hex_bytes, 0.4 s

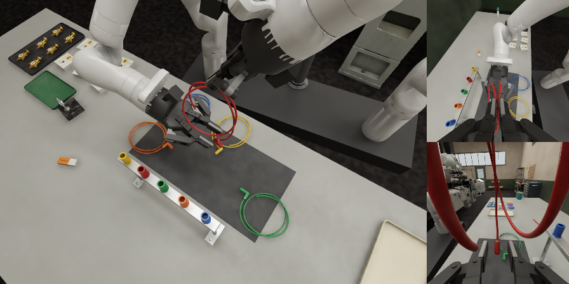R -35 480 280, 83 29 -48, -50 2 -86, 33. L -4 293 275, -56 79 25, 40 0 92, 4. Camera 678, -4 88 47, 100 5 0

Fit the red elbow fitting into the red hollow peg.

7FC801814800800800FFF7FF800800800800800FFF
